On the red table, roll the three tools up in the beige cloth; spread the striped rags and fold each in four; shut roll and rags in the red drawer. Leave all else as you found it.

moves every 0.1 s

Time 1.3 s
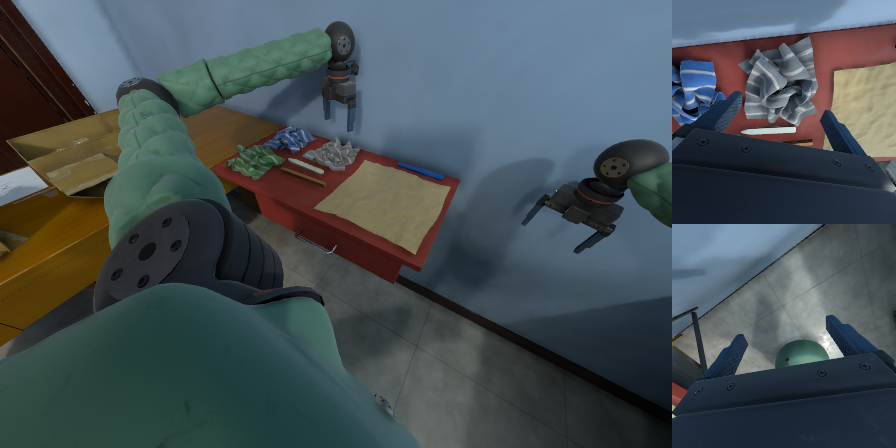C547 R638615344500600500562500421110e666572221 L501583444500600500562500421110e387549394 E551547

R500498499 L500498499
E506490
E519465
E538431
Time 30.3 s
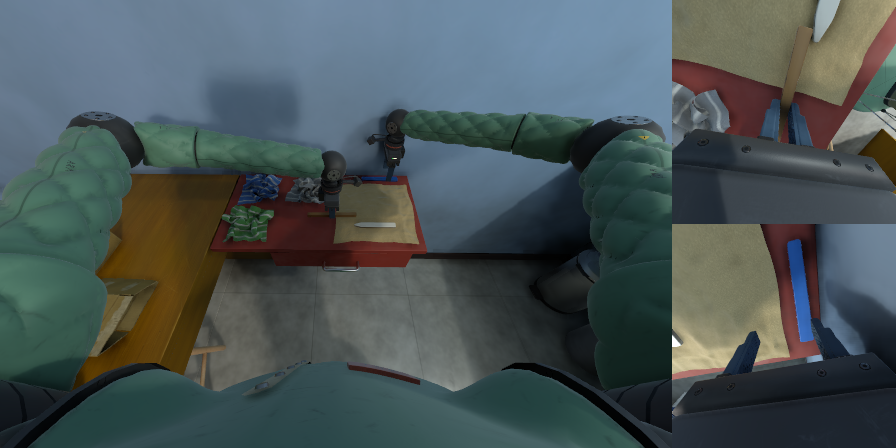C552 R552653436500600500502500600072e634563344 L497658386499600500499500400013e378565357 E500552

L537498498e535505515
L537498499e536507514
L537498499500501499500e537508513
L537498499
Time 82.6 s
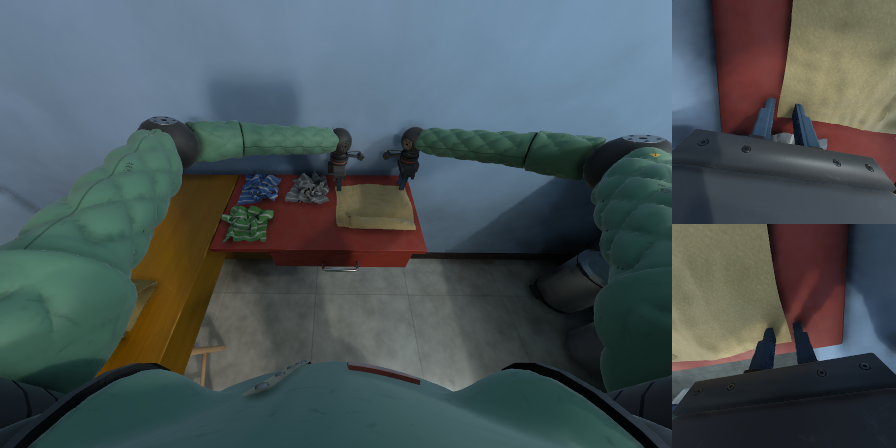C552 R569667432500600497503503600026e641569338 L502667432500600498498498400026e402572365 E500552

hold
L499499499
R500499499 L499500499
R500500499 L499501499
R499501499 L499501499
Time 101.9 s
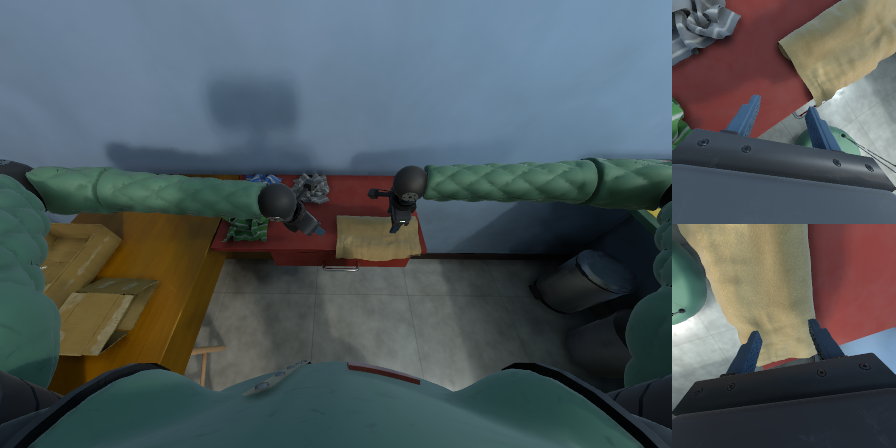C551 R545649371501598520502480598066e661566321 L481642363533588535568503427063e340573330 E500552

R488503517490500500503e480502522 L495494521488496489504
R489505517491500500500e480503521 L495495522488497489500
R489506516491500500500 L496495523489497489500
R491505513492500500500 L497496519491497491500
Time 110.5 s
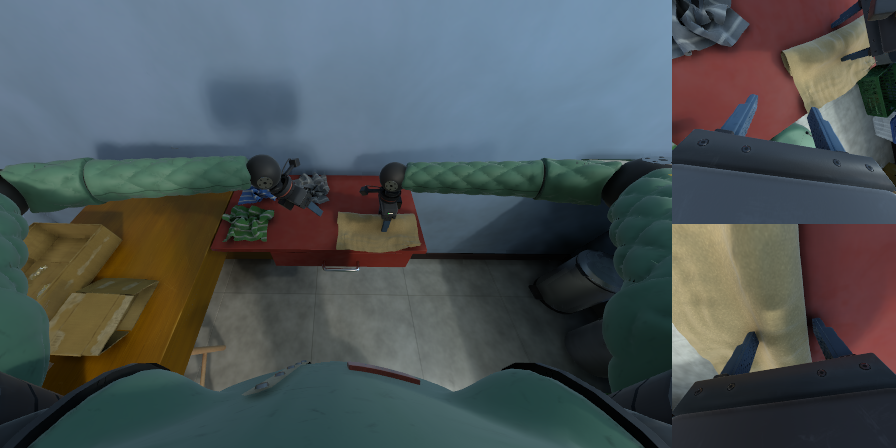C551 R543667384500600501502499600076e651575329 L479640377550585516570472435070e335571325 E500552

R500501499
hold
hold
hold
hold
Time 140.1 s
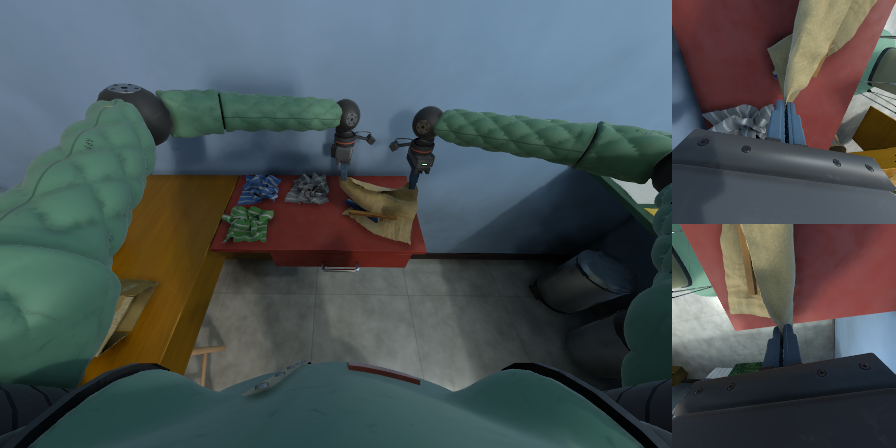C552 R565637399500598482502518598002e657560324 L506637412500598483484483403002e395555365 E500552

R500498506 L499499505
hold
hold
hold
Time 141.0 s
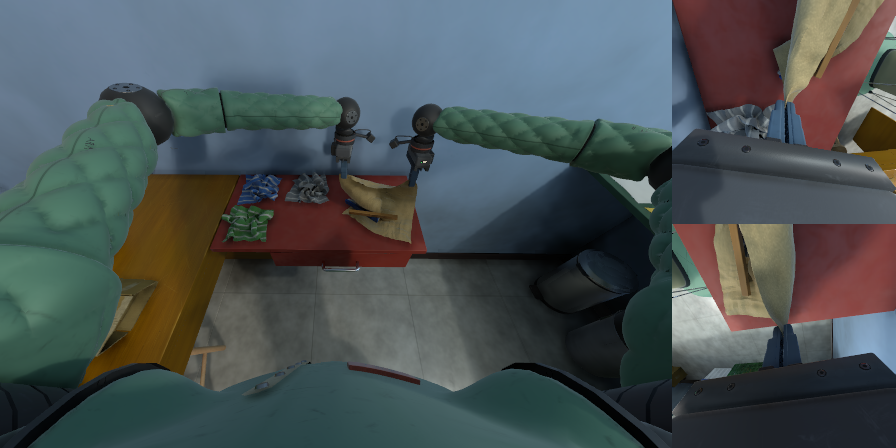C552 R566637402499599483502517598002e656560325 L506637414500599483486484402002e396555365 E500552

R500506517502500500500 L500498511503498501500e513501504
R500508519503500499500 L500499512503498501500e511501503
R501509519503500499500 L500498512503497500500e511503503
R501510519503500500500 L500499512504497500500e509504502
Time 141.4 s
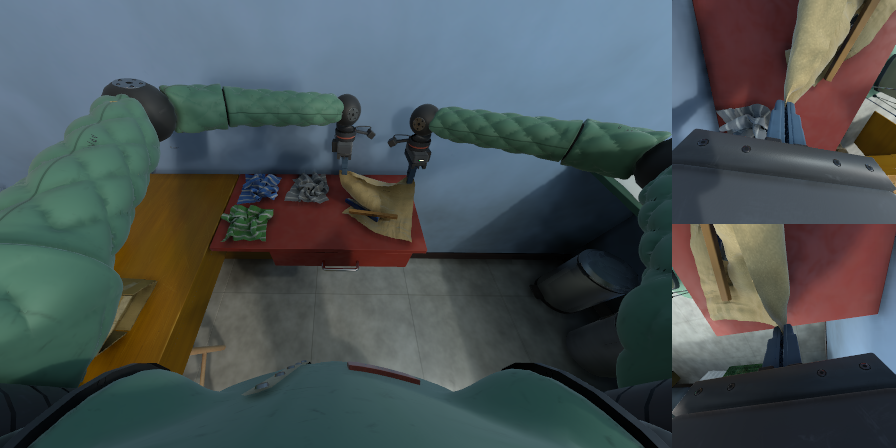C552 R566641410500599486502514599002e653562328 L507637419499599487489487402002e398554366 E500552

R500510519503500500500 L500496512504497500500e511500503
R500514516503500500500 L500500510503497500500
R501513516503500500500 L501498510503498500500
R500513515503500500500 L502499510504498500500
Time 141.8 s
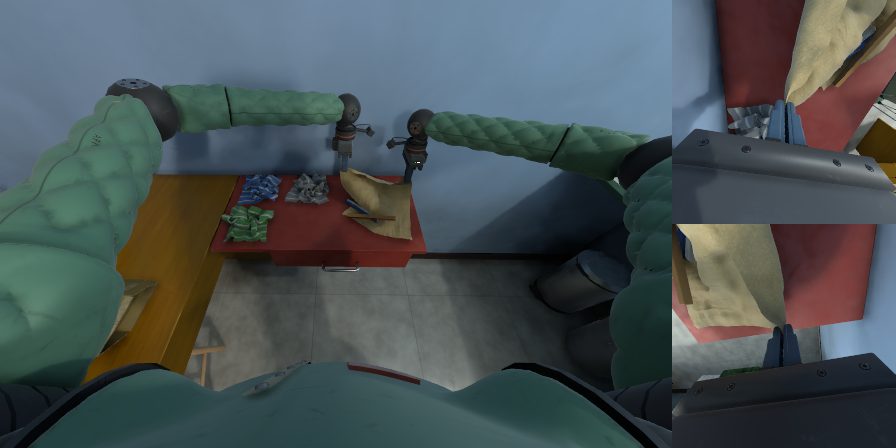C552 R567648418500599490502510599002e650565331 L507637424500600491493491401002e400554366 E500552

R499515513 L501500510504498500500
R500517512502500500500 L501503509503498500500
R500517511502500500500 L501505508503499500500
R500518510 L501508507503499500500
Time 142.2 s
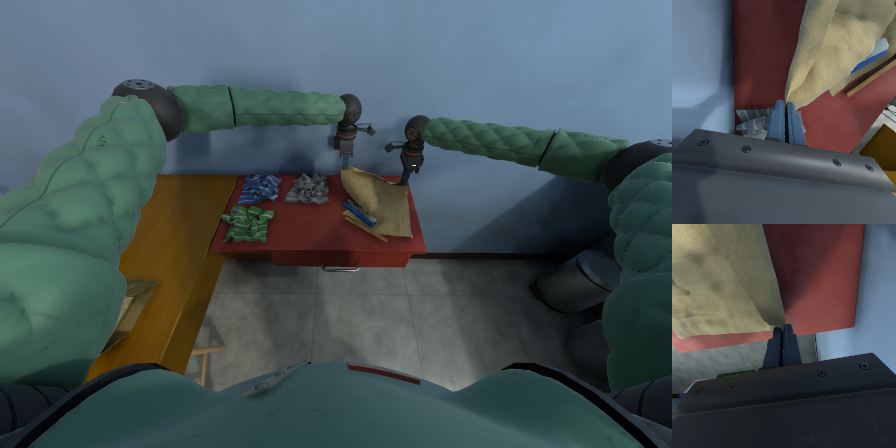C552 R567655423500600492502508600002e647569333 L508639428500600496495496400002e402555367 E500552

R500518510502500499500 L501510507
R500518508e486510510 L501511506502499500500
R500519506 L502511505503499500500
R500514505501500500500 L502508504
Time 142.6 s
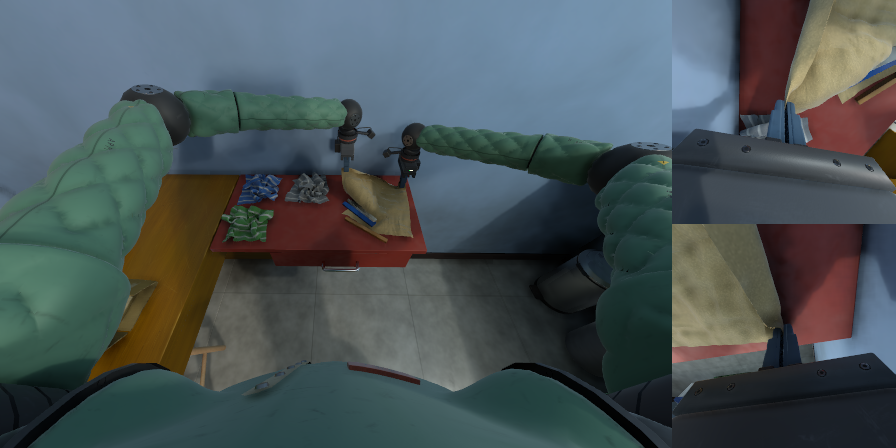C552 R568663427500600493502506600002e644571335 L509644431500600499496499400002e404557367 E500552

R499511502 L501505502501499500500
R499504501501500500500 L500502500501499500500
hold
hold
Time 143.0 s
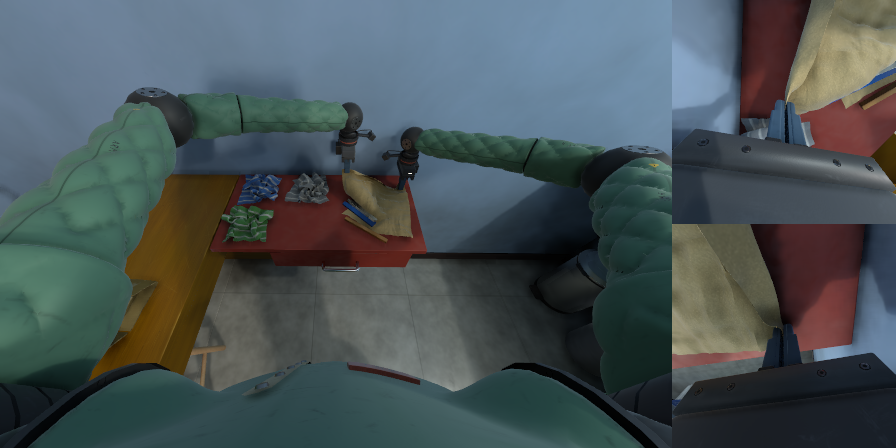C552 R568666428500600494502506600002e643573335 L510645432500600500497500400002e405558367 E500552

hold
hold
R500499499500500500518
hold
hold
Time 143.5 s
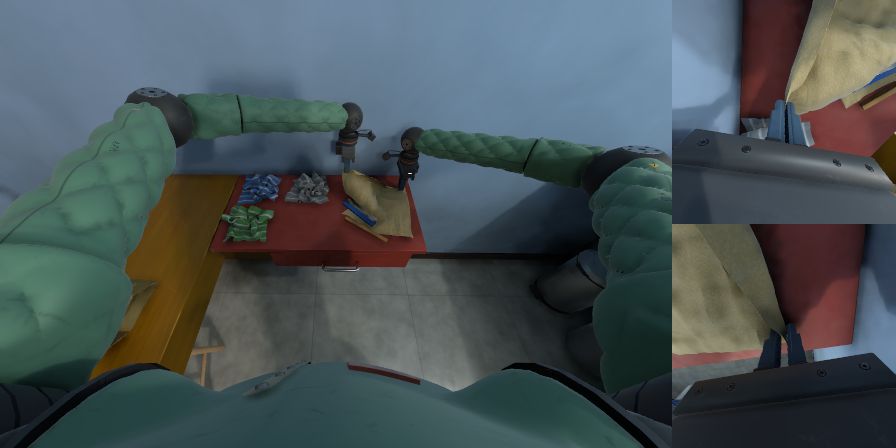C552 R568666428500600494502506600020e643573335 L510646432500600500497500400002e405558367 E500552

hold
hold
hold
hold
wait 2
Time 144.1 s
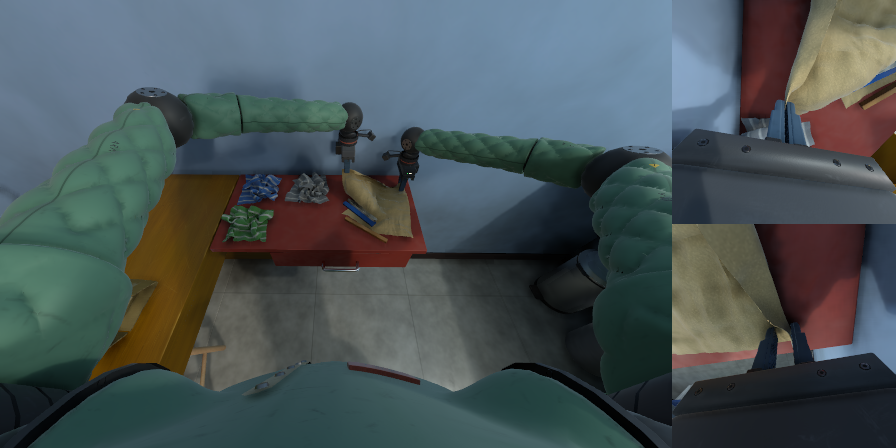C552 R568666428500600494502506600020e643573335 L510645432500600500497500400002e405558367 E500552

R499492500501500500500
R499484501502500500500
R499475501503500500500
R498470501504500500497
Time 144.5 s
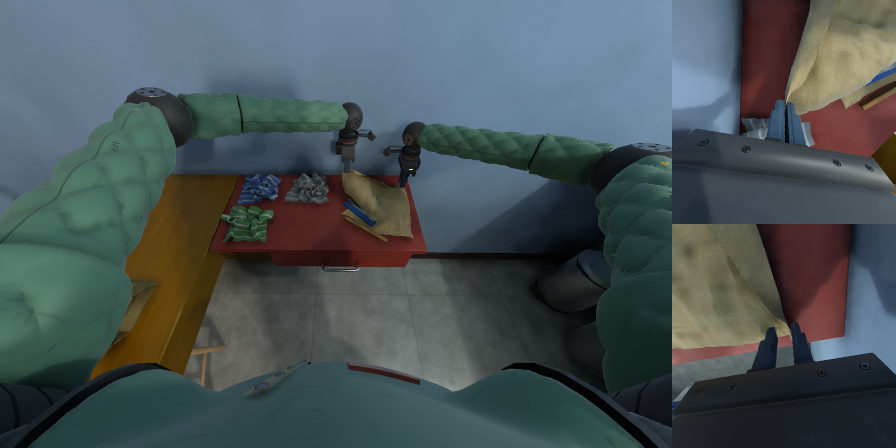C552 R568660429500600498502502600020e644571334 L510645432500600500497500400002e405558367 E500552

R496467497503502500500e500489502
R493469492501505500496e499488503
R488473487501505500500
R484479483500505500500
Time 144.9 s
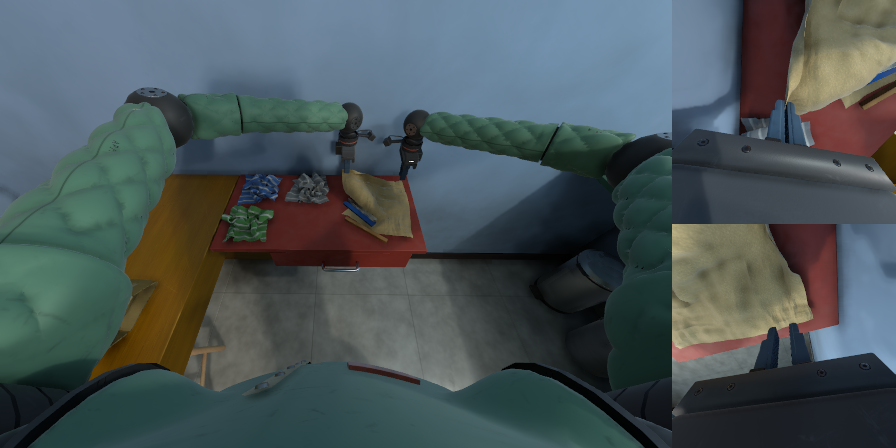C552 R564648426500600500508500600016e647565333 L510646432500600500497500400002e405558367 E500552

R481482480500504500500
R480485478500504500500
R479488475500504499500
R479490475499503500497
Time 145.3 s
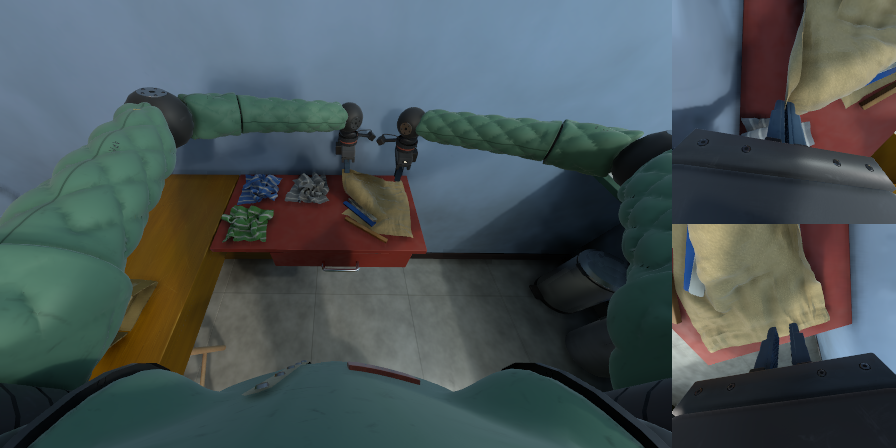C552 R556643417501600500514500599016e648563333 L510645432500600500497500400002e405558367 E500552

R478492475499503500500
R479493475500503500496
R478495475500503500500e493501506
R479496476
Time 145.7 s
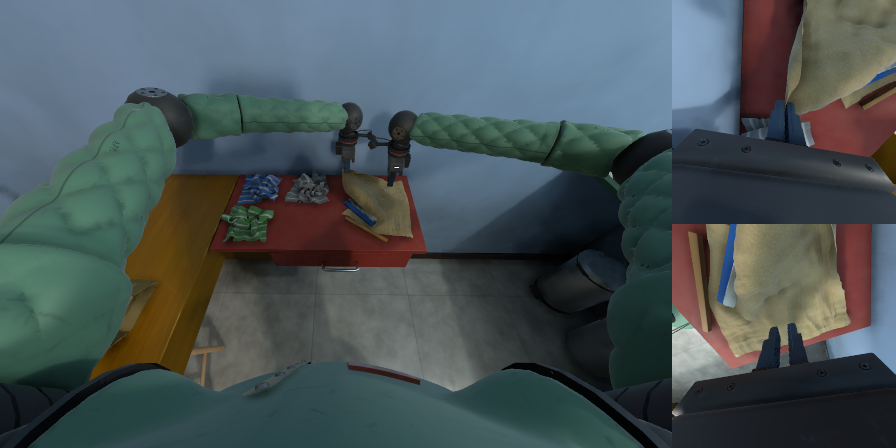C552 R547641407500600500518500598012e648563333 L510646432500600500497500400002e405558367 E500552

R482497480500502500500
R487498484
R493498492
hold
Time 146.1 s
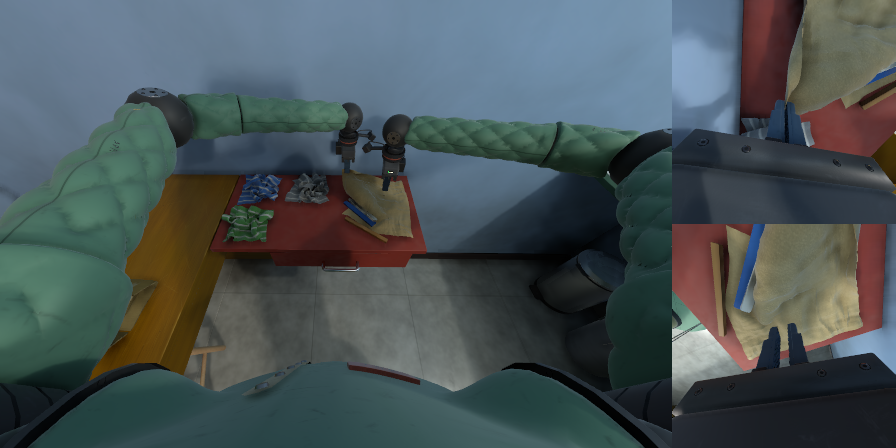C552 R543641402500600500519500598012e647563334 L510646432500600500497500400002e405558367 E500552

hold
hold
hold
R496500493500502500500 L498499499
R493501488500504500504 L498499500
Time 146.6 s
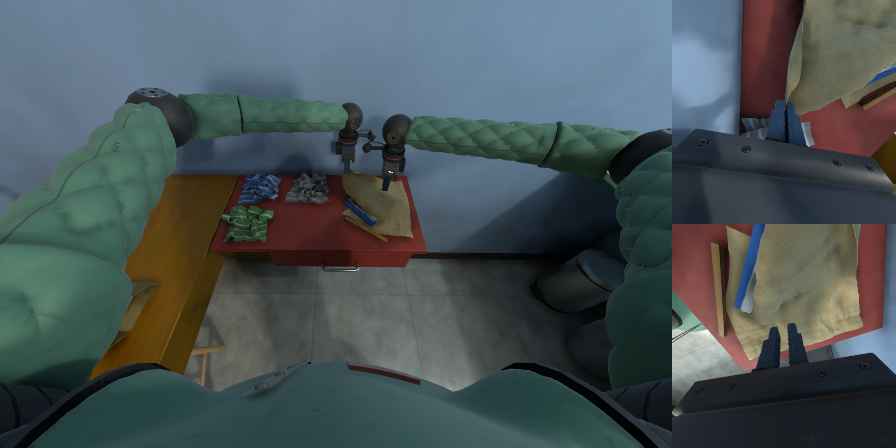C552 R543641401500600500521500598012e647563333 L510646432500600500497500400002e405558367 E500552

R490503482500506500500 L498499500
R487505478500507500505 L498500500
R486507475500509500500 L497502499
R486507476500509500503e494507504 L497504500e507506501
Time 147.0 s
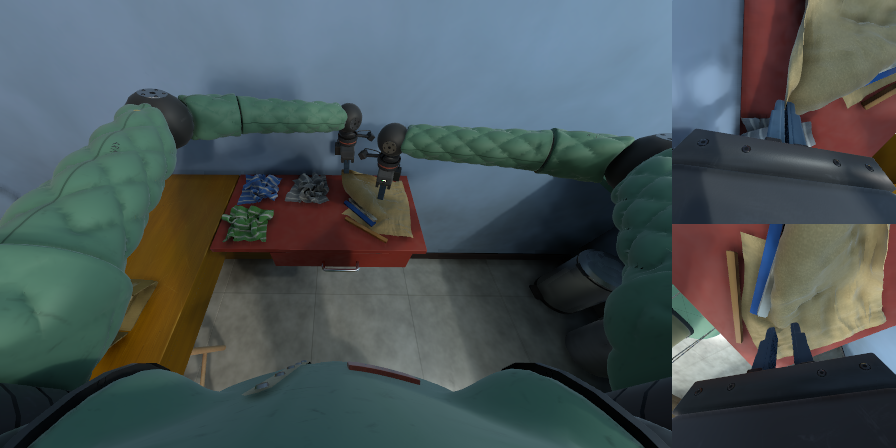C552 R538643393500600500530500595020e647566333 L509646433500600500497500400002e405559367 E500552

R486509476500510500500 L497506500e509507502
R486510477500510500504 L497507500e509509502
R486512477500511500500 L497509500
R487513478500512500505 L496510500
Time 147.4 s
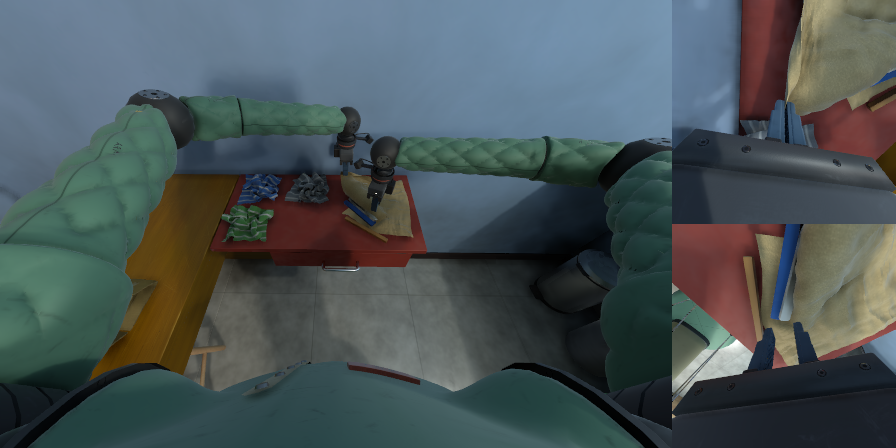C552 R532648384500600500544500590027e646569334 L508650433500600500497500400002e405560367 E500552

R487515480500512500500 L496513500
R488517481500512500500 L495516501
R489518484500508500500 L496520501
R491516488 L496523501
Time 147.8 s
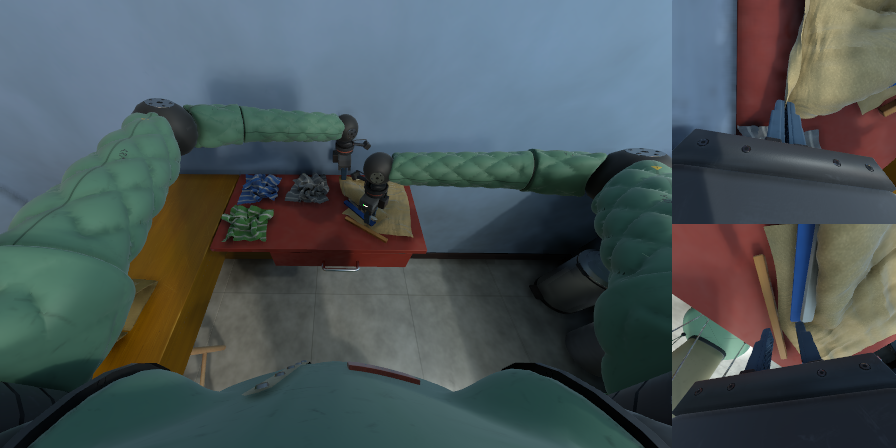C552 R528655377500600500558500582032e644574335 L507657434500600500497500400002e405564367 E500552

R494513492e492508504 L497521500e511516500
R496509495 L497514500
L498506500
hold
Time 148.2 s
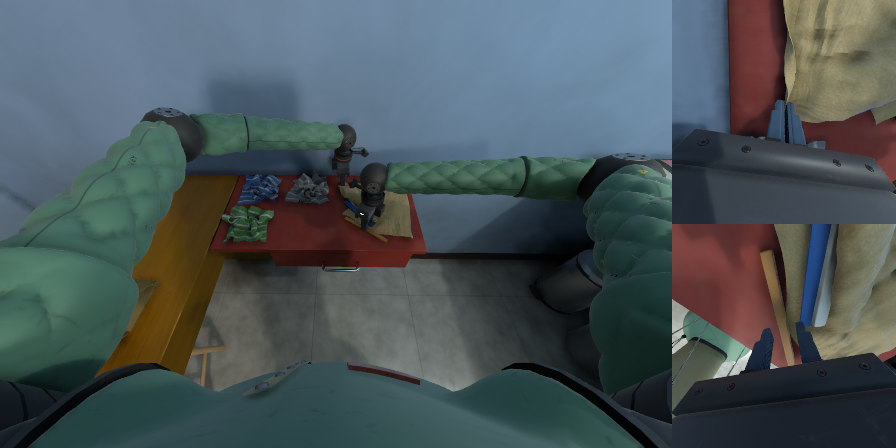C552 R526661375500600500558500582032e642577335 L506665434500600500497500400002e406568367 E500552

hold
hold
hold
R498500500500500500497
R496502500
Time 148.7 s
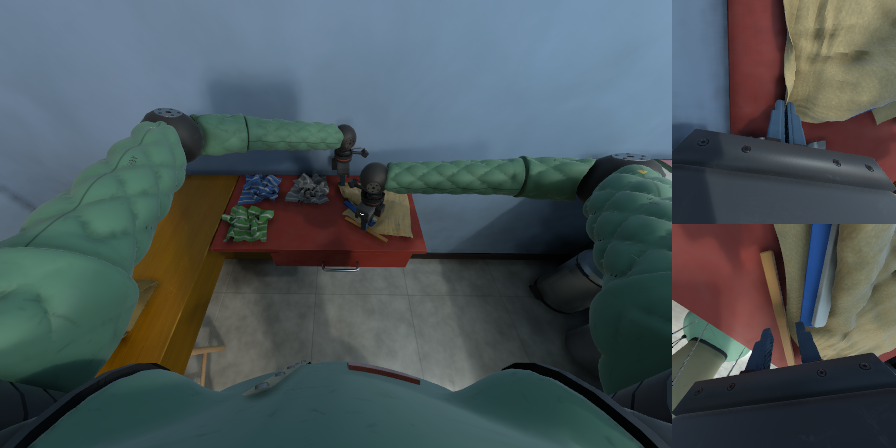C552 R526661375500600500558500582030e642577335 L506665434500600500497500400002e406568367 E500552

R495505500500501499500
R495508500500502499496
R496509500
R497509500
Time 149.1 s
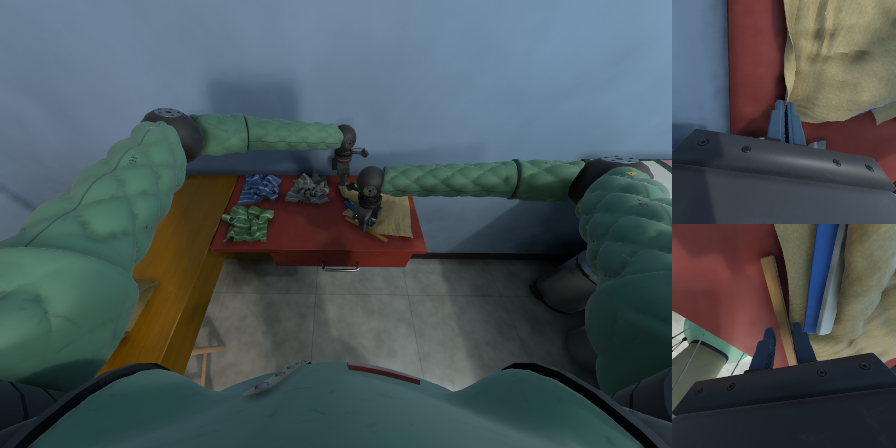C552 R524664375501600500559500580025e640579336 L506665434500600500497500400002e406568367 E500552

R499508499
R499505499
R499502499
hold
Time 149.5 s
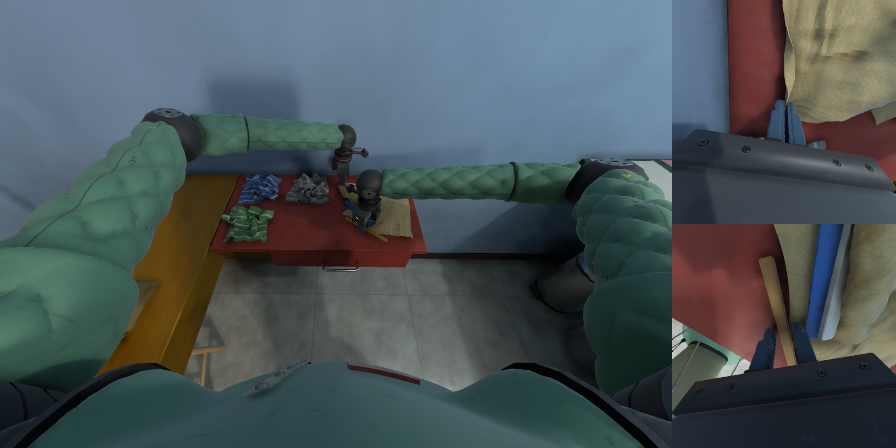C552 R524667375500600500559500580025e640581336 L506665434500600500497500400002e406568367 E500552

hold
hold
R499499499500500500483 L499499499500500500516
hold
hold
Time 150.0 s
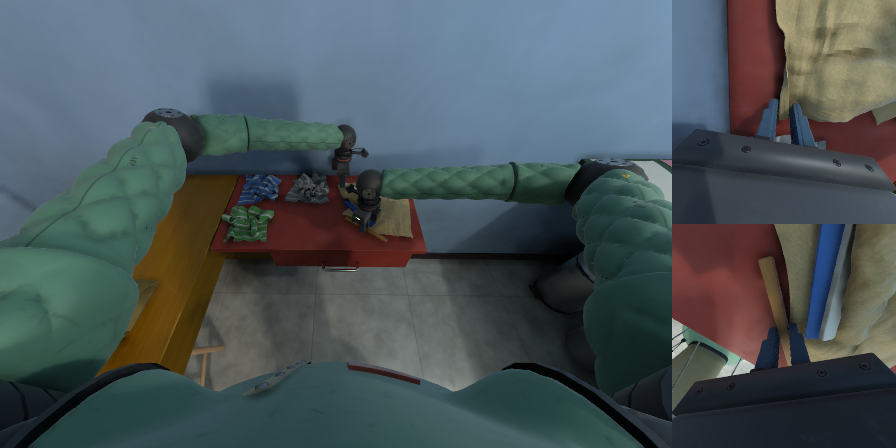C552 R524667375500600500559500580014e640581336 L506665434500600500497500400018e406568367 E500552

hold
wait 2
R500498499500500500495
hold
hold
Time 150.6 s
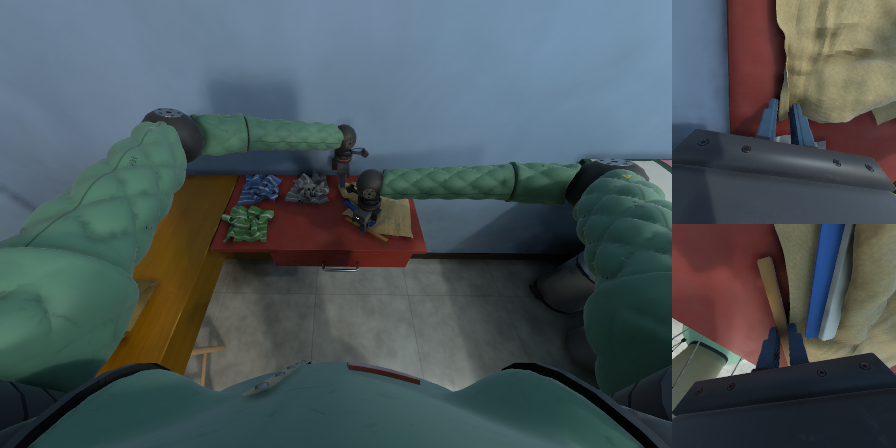C552 R524667375500600500559500580013e640581336 L506665434500600500497500400018e406568367 E500552

hold
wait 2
R499493499 L499491499500500500497
R499487498 L499483500500500500508
R500480498 L499474500
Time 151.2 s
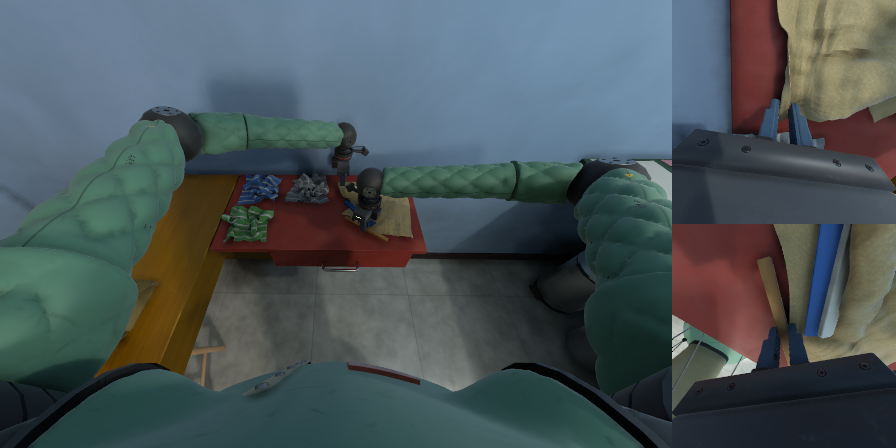C552 R524665375500600500559500580013e640580336 L506662434500600500497500400015e406567367 E500552

R503474499500499500500e502488502 L499470499500500499497e502490501
R508470501500497500500e506484499 L498477496
R513471502500494500500e510483496 L499489490500500500494
R519474505500493500500 L499496482
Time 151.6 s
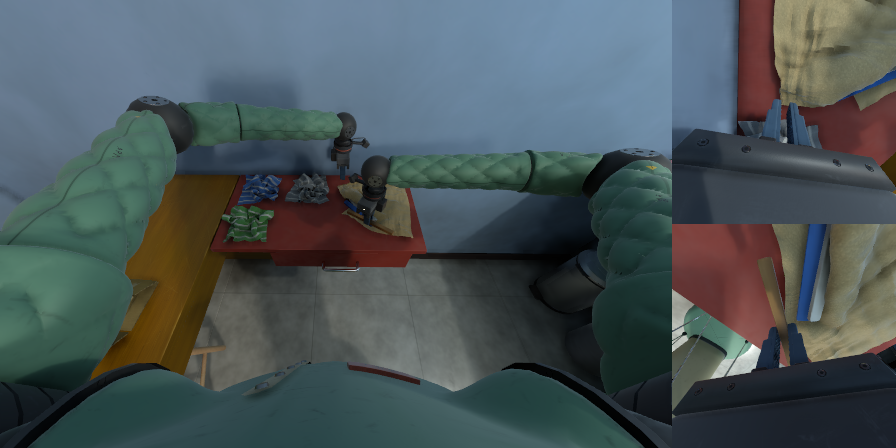C552 R528654376500600500556500583013e644573335 L506654433500600500497500400010e403562367 E500552

R524479507500493500500 L500497476
R528483508500493500500 L499498471
R529486508500494499500 L498499469500500500497
R530488509500494499500 L498499466e493501498
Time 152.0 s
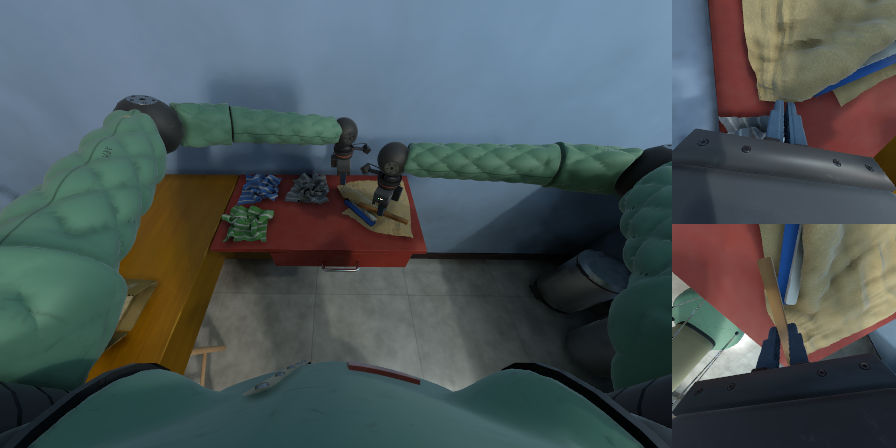C552 R539647379500600500547500588013e652568329 L506653422500600501497501400004e398561365 E500552

R529490509500495500500 L499499466e494501498
R529493509500495500500 L499498466e494502498
R531494510500496500500 L499499465499500500495e495505498
R530495510500496499500 L499499465e495504498
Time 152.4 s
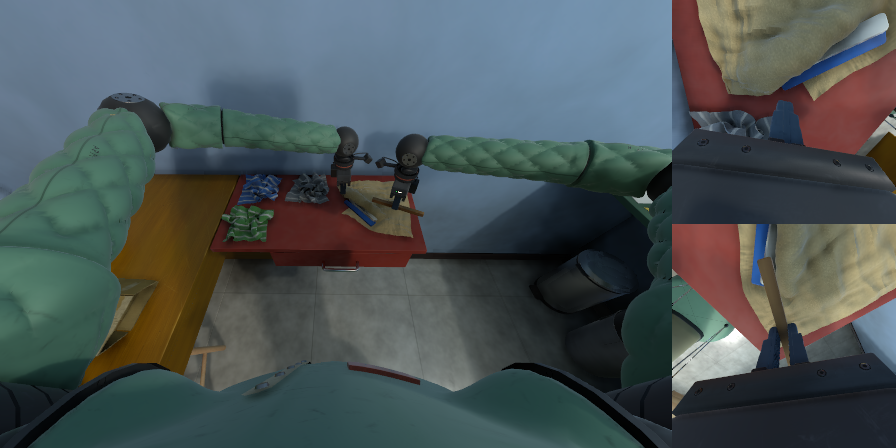C552 R552644383500600500541500591013e659565321 L505653408500600500497500400000e393560364 E500552

R528495509500496499500 L499499467e495503498
R524497507 L499499471e498504499
R517498505500498500500 L499498480e498504499
R509498503 L499498489e501504500
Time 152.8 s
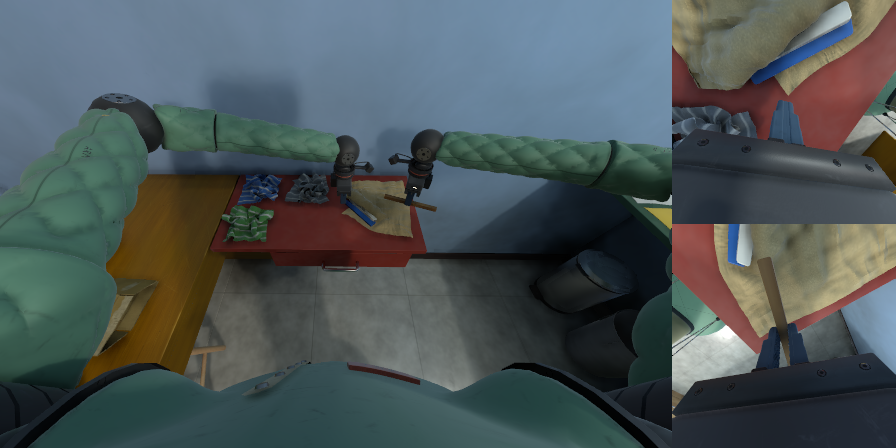C551 R562643387500600499537501593013e663563316 L505653397500600500497500400000e389559363 E500552

L499499495e503503501
hold
hold
hold
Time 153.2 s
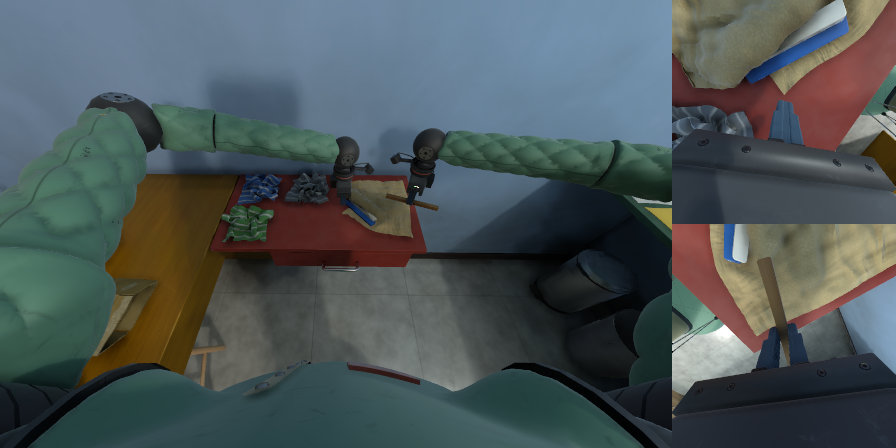C551 R563643387500600499536501593013e664563316 L505653396500600500497500400000e389559363 E500552

hold
L500499499500503500500
L500499499500507500500
L501500499500511500500
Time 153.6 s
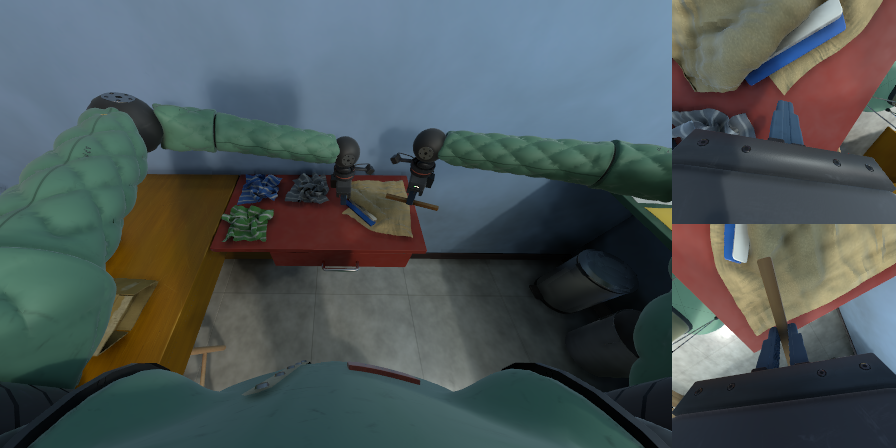C551 R563643387500600499536500593013e664563316 L505653396500600500491500400000e389559363 E500552

L502501500500514500500
L502503499500515500500
L502504499501516499500
L502505498501516499500
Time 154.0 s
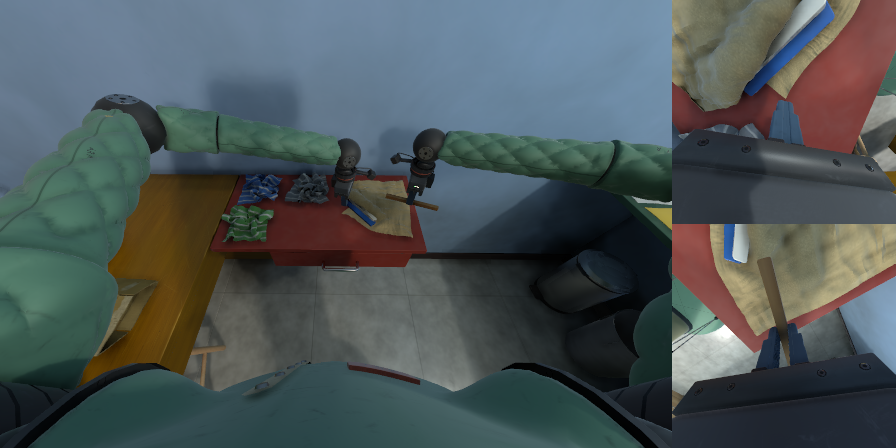C551 R563643387500600499536500593013e664563316 L506655396500600500469500405000e390560363 E500552

L502506499500515500500e510506503
L502507499500515500500e510505503
L502508499500516500500e510505503
L501510499500516500500
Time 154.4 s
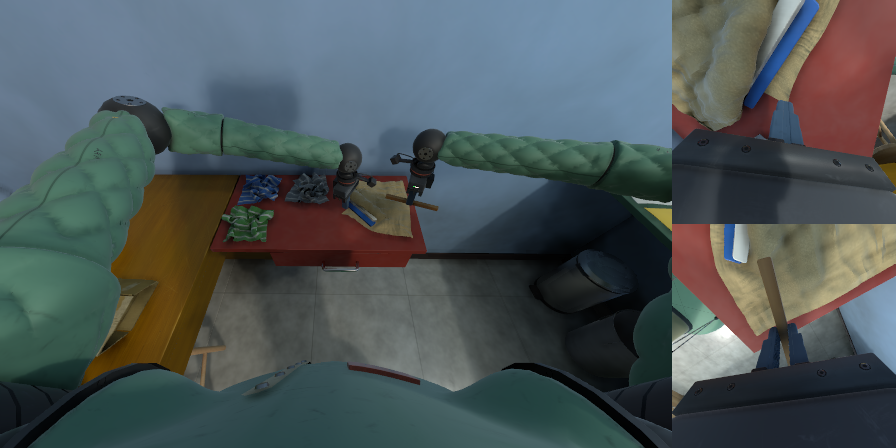C551 R563643387500600499536500593013e664563316 L508659396500600500449500414000e392561364 E500552

L501510499500515500500
L501512499500511500500
L501514499500507500500
L501514499
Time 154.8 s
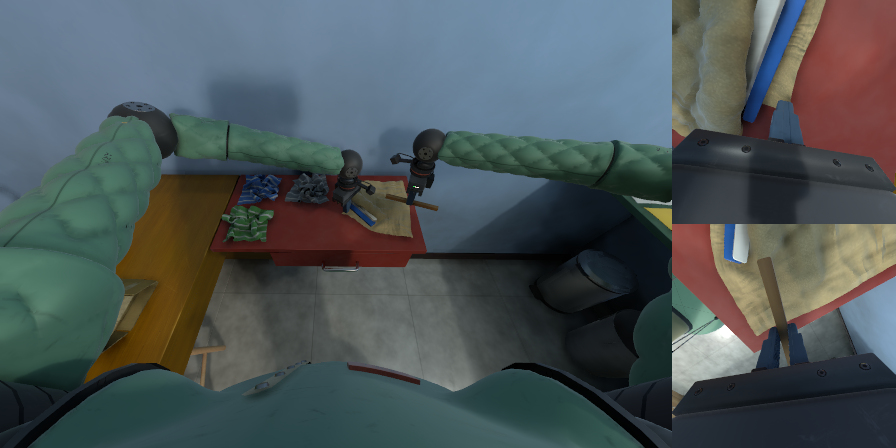C551 R563643387500600499536500593013e664563316 L508665396500600499437499423000e394564364 E500552

L501510499
L500505499
hold
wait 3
L499500499
